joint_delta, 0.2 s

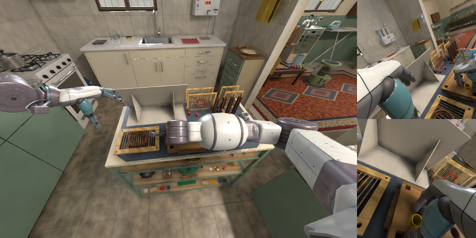R joints 80 43 -79 127 24 -101 98, 598 -101 56, 2 1 -100, 93 -37 1, 40, tips 21 27 153, 30 88 155, 6 88 155. L joints 115 72 -90 122 90 -36 10, 646 181 280, 8 -29 -95, -72 65 -25, 119, tips 21 14 152, 30 -130 154, 6 -130 154. Torso joints 450. Base. Head -14 46. Camera 209 -19 628, 68 -16 -72, -24 -97 0

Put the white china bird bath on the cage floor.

R505500507505509492496503t500498500i500502500m500503500 B500500500
